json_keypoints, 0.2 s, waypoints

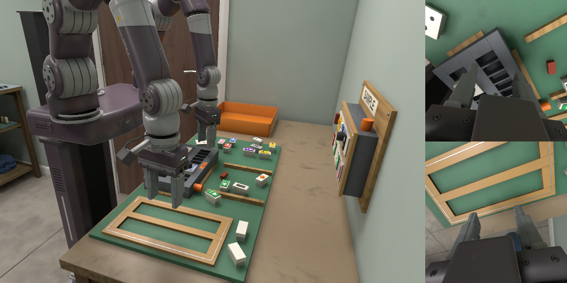R 377 -299 127, -1 0 -100, 99 -15 0, 55. L 336 81 101, -1 0 -100, 75 -66 0, 55. Base. Camera 630 -747 481, -28 87 -40, 95 32 3
{"right": {"points": [377.9, -298.9, 246.6, 340.3, -293.8, 126.7, 414.3, -305.0, 126.4]}, "left": {"points": [337.0, 81.6, 221.2, 364.7, 56.2, 101.2, 308.0, 106.0, 101.2]}, "base": [0.0, 0.0, 0.000]}

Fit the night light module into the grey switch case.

{"right": {"points": [378.0, -298.8, 246.5, 340.4, -293.7, 126.7, 414.4, -304.9, 126.4]}, "left": {"points": [340.9, 141.3, 220.5, 359.3, 108.5, 100.5, 322.5, 174.3, 100.6]}, "base": [0.1, 0.0, 0.000]}
